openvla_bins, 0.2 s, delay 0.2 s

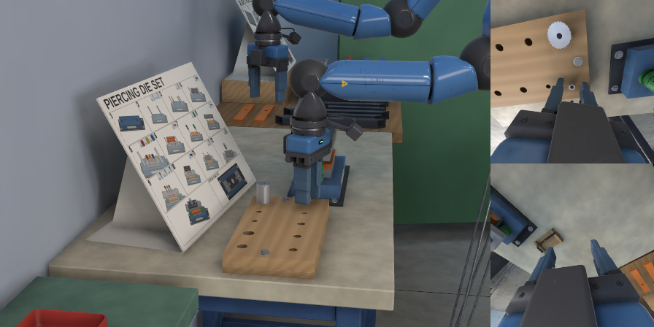R 55 -171 1839, 1 96 28, -76 -18 63, 70. L 120 60 1427, 1 96 28, 50 -25 83, 34. Base. Camera 513, -1 -96 -28

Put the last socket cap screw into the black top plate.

128 128 128 128 128 128 190 128 128 128 128 128 128 0 128 128 128
